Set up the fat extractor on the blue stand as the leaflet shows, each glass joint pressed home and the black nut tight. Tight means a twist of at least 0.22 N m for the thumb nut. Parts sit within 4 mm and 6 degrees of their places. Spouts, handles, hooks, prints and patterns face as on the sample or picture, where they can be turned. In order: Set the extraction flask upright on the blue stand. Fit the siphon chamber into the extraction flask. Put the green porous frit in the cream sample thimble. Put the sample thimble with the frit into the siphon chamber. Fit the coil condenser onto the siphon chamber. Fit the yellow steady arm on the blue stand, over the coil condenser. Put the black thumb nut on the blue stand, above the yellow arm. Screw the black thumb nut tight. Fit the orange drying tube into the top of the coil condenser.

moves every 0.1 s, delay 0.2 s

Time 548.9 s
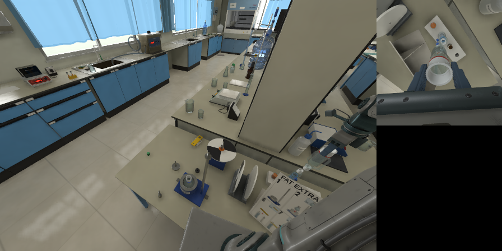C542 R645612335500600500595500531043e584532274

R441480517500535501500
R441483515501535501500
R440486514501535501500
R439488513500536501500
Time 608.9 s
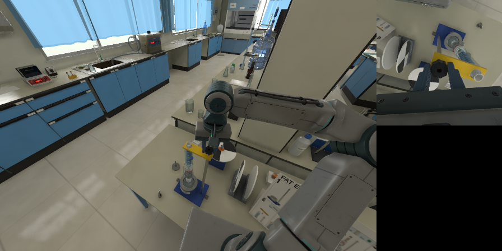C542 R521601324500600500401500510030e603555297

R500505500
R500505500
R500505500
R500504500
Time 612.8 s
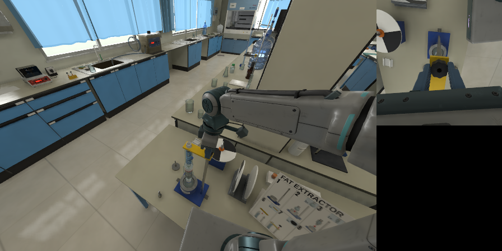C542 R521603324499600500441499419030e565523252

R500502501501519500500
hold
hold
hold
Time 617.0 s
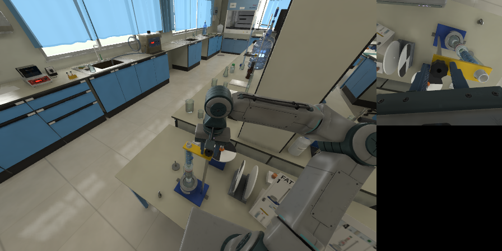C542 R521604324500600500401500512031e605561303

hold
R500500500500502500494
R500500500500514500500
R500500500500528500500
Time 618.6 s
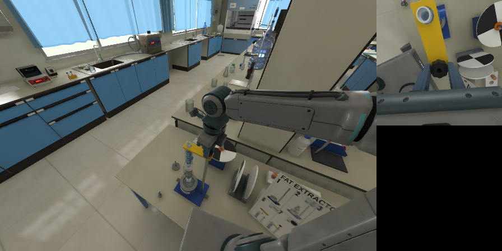C542 R521604324499600500578500562031e579527261

R500501501500560500500
R500502501500560500500
R500502501500560500500
R500502501500559500500e496499498
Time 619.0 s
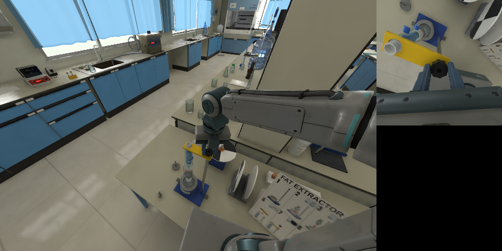C542 R521604324500600500594500467031e569524255

R500502501500559500500e503501501
R500502501500560500500e501501500
R500502501500560500500e500500499
R501502501500560500500e501500500
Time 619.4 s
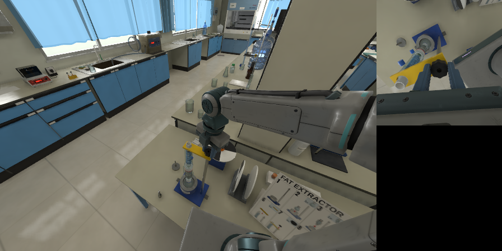C542 R521603324500600500544500410031e568524254

R501502501500560500500
R501502501500558500500
R501502501500548500500
R501502501500536500500
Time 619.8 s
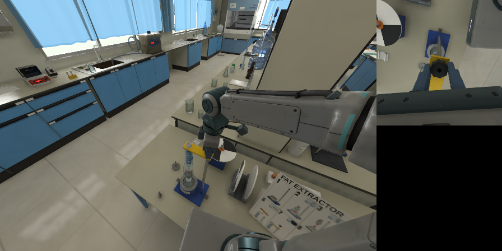C542 R521603325499600500450499413031e566523253

R500502501500520500500
hold
hold
R500500501500500500500
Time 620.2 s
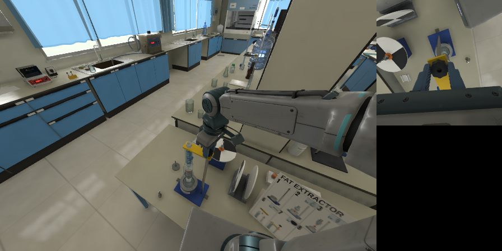C542 R521603325499600500430499429031e564523252

hold
hold
hold
R500500501500500500500
hold
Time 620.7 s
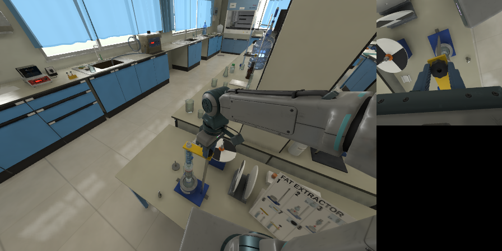C542 R521603324499600499429499429031e564523252

hold
hold
R500500501500496500510
R500501501501483500508
R500501500501469500500
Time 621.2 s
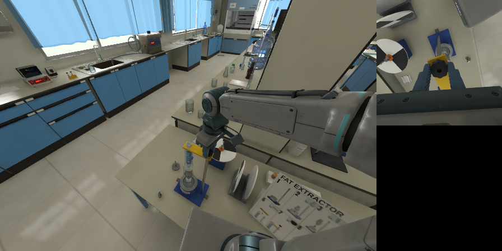C542 R521603324499600499429499430032e564523252

R501500499500456500500
R501500499500448500500e511503507
R500500500500444500500
R500499499500443500500
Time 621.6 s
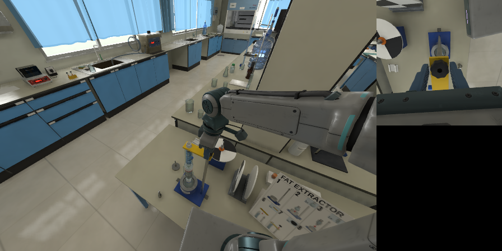C542 R521604324499600500482500402039e569524254

R500499500500442500500
R500500501500442500500
R500500500500443500500
R501500499500443500500
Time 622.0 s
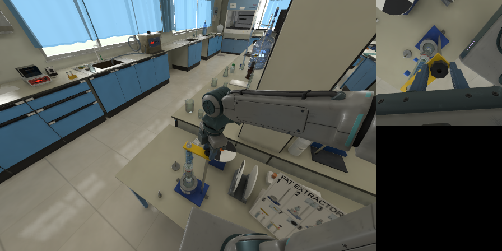C542 R521604325499600500563500422039e578527261

R501500500500443500500
R500500500500443500500
R499499500500443500500
R500499500500443500500
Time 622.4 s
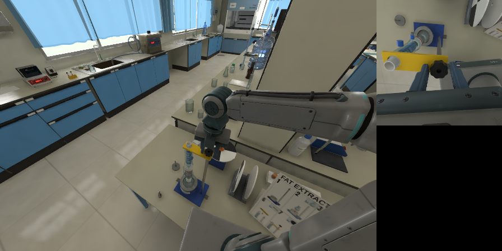C542 R521604324499600500600501496039e591535273

R500500500500443500500
R500500500500443500500
R500500500501443499500e515533538
R500500500501444499500
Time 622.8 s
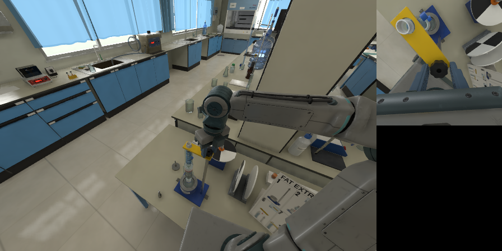C542 R521604324499600499569501573039e601547288

R500500500500443500500e508536538
R500500500500443500500e504529529
R500500500500443500500e501512512
R500500499500443499500e499502502
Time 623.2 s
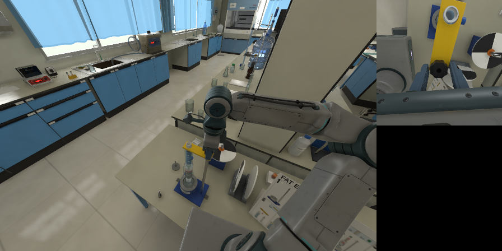C542 R521604324499600500491500600039e605562303

R500500499500443499500e499498499
R500500500500443500500e500500500
R500500500500443500500e500499499
R500500500500445500500e500501501
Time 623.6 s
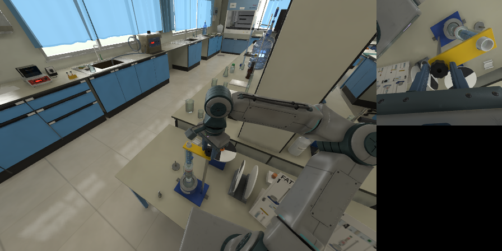C542 R521604324499600500419500559039e605562304

R500500500500459500500e500499499
R500500500500475500487
R500500499501489500500
R500500500
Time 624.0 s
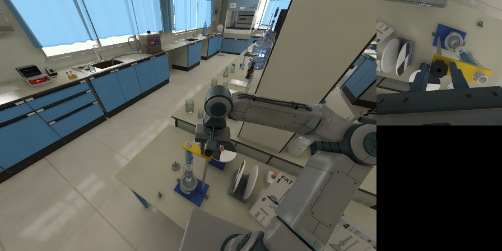C542 R521604324500600499400500505039e605562304

R500500500500500500500
R500500500500502500500
R500500500500513500494
R500500500500527500500
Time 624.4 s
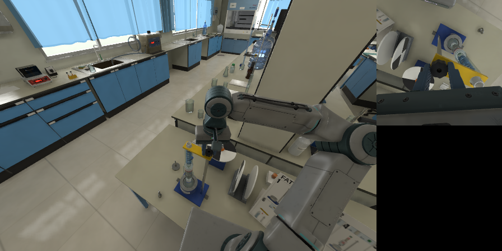C542 R521604324500600500400500499031e605563304

R500500500500541500500
R500500500500551500500
R500500500500556500500
R500500500500557500500
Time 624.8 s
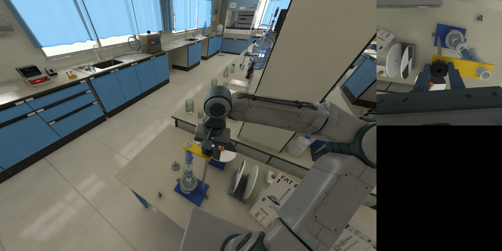C542 R521604324500600500410500544031e603552294

R500500500500557500500
R500500500500557500500
R500500500500557500500
R500501501500557500500
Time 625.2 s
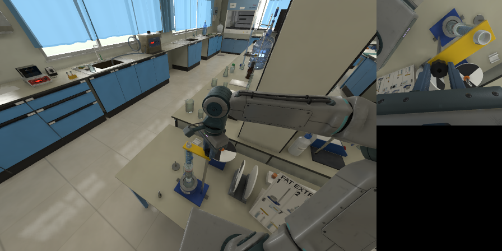C542 R521604324500600500473500596031e595538277

R500501501500557500500
R500501501500557500500
R500501501500557500500
R500501501500557500500e470487477
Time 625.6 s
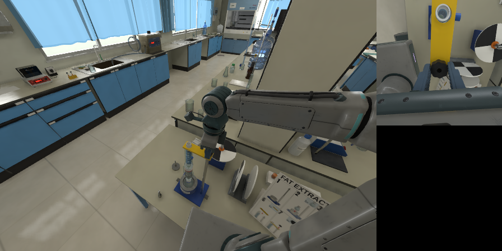C542 R521604324500600500564501577031e582529264

R500501501500557500500
R500501501500557500500
R500502501500557500500
R500502501500557500500
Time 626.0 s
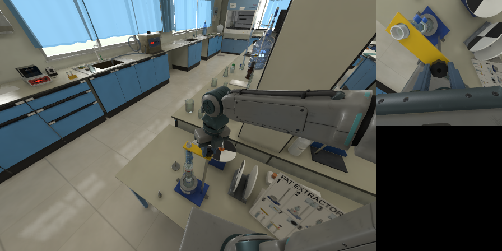C542 R521604324499600500600501503031e571524256

R500502501500557500500e496499498
R500502501500557500500e500500500
R500502501500557500500e500500500
R500502501500557500500e500500500
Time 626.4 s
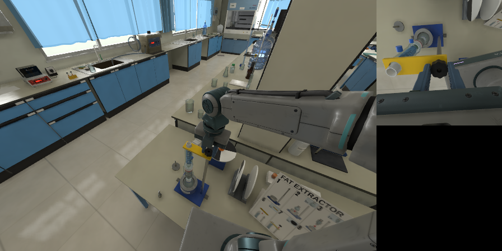C542 R521604325499600500575500434031e568524254

R500502501500557500500e500500500
R500502501500557500500
R500502501500557500500
R500502501500555500500
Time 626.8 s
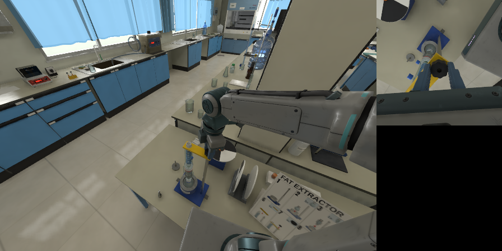C542 R521604324499600500489500401031e567523253

R500502501500546500500
R500502501500534500500
R500502501500519500500
hold
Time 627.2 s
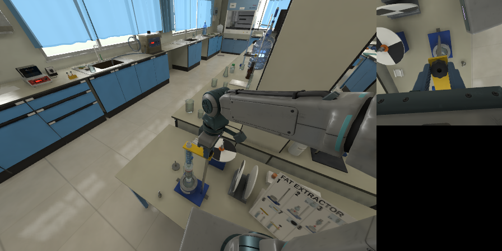C542 R521604325499600500429499430031e564523252

hold
hold
R500500501500500500500
hold
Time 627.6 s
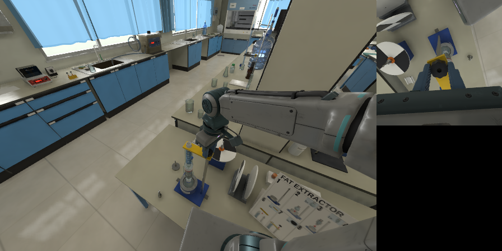C542 R521604325499600500425499434031e564523252

hold
hold
R500500501500500500500
hold
hold
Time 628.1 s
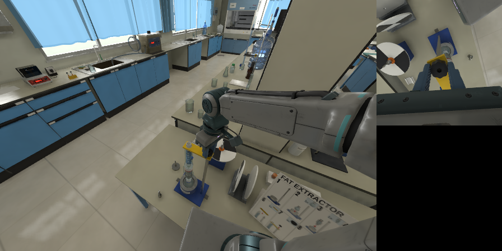C542 R521604324499600500423499436031e564523252

hold
R500501501500483500510
R500502501500467500508
R500501500500455500500
R501499499501447500500e512503505
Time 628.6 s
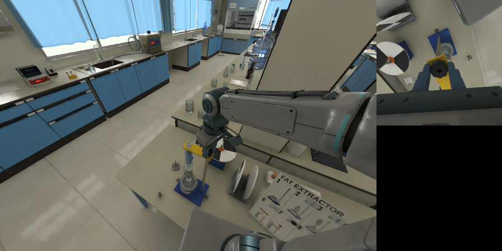C542 R521604325499600499435499424041e565523252

R501499499501443500500
R500500500500442500500
R500500500500442500500
R500499500500443500500
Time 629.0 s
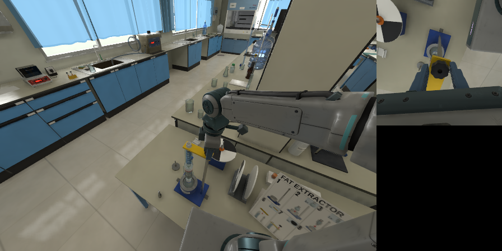C542 R521604324499600500507500400039e571524256

R500499499500443500500
R500500500500443500500
R500500500500443499500
R500500500500443499500
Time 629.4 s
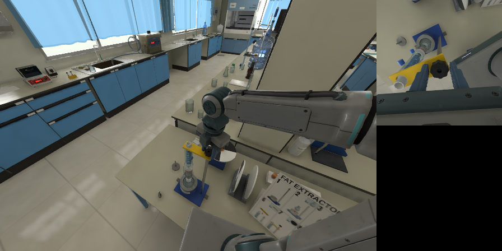C542 R521604324499600500580501440039e583529264

R500500500500443500500
R500500500500443500500
R500499500500443500500
R500499500500443500500
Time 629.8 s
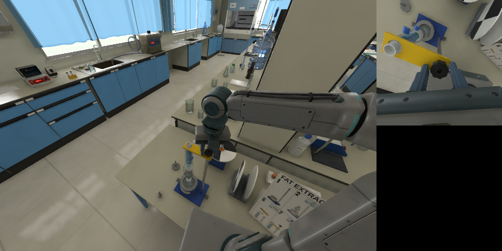C542 R521604324499600500595501531039e595539278

R500500500500443500500
R500500500500443500500e514534538
R500500500500443499500
R500500500500443499500
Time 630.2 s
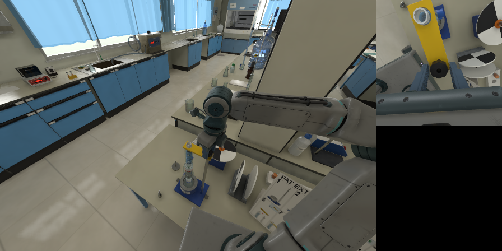C542 R521604324499600500539501592039e603552293

R500500499500444500500e503524525
R500500500500444500500e501511511
R500500500500443500500e500502501
R500500499500442500500e500499499
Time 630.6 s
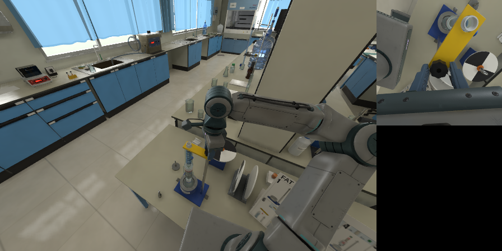C542 R521604324499600500457500590039e605563304

R500500500500443500500e500499499
R500500500501446500500e500499499
R500500500501459500500e500501501
R500500500500475500487e500499499
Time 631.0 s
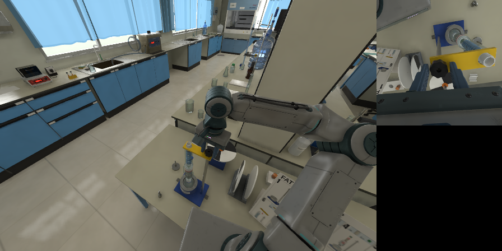C542 R521604325499600499408500538039e605562304

R500500500500489500500
R500500500500497500500
hold
R500500500500502500494
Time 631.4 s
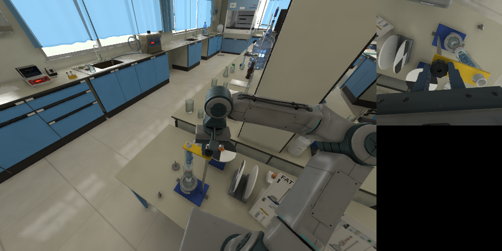C542 R521604325499600500400499506031e605562304

R500500500500514500500
R500500500500528500500
R500500500500543500500
R500500500500554500500
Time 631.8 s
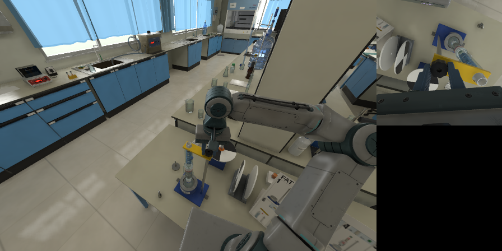C542 R521604324499600500402499520031e604558300

R500500500500559500500
R500500500500560500500
R500500500500560500500
R499500500500560500500
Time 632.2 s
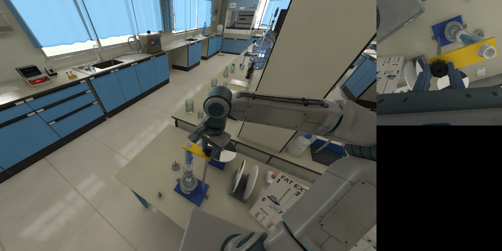C542 R521604324499600500446500584031e599544284

R499500500500559500500
R499500501500559500500
R499501501500560500500
R500501501500560500500
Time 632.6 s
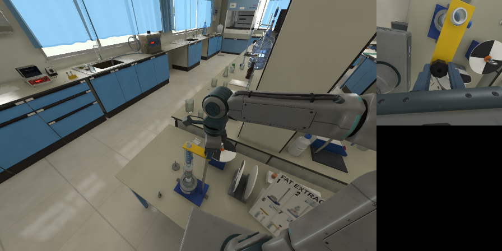C542 R521604324499600500531500595031e587532268

R500501501500560500500
R500501501500560500500e469488480
R500501501500559500500
R500501502500559500500
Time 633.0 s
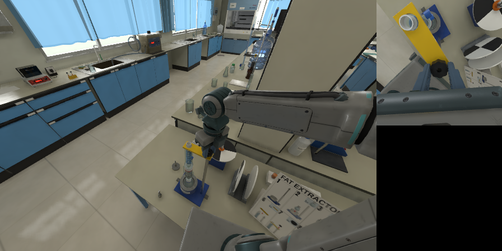C542 R521604324499600500597501524031e574525257

R500501502500560500500e487497494
R500501502500560500500e494499498
R500501502500560500500
R501501501500560500500e498500499
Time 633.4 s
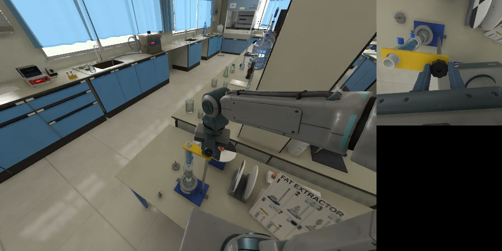C542 R521604324499600500580500440031e568524254

R501501501500560500500e503501502
R501501501500559500500e503500502
R501501501500559500500
R501502501500558500500
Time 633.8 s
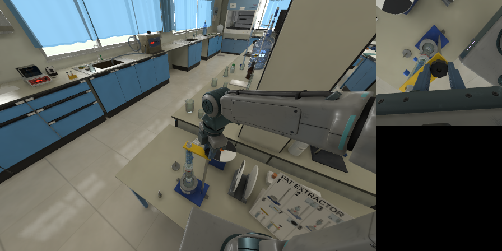C542 R521604324499600500514500401031e568523254

R501502501500549500500
R501502501500536500500
R501502500500520500500
R501502500500507500500
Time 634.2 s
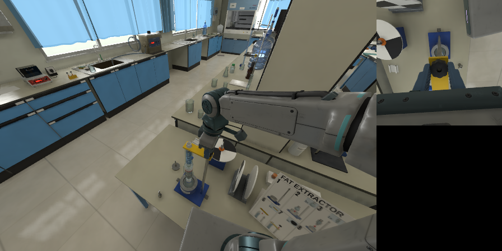C542 R521604325499600500441500419031e565523252

hold
hold
R500500500500500500500
hold
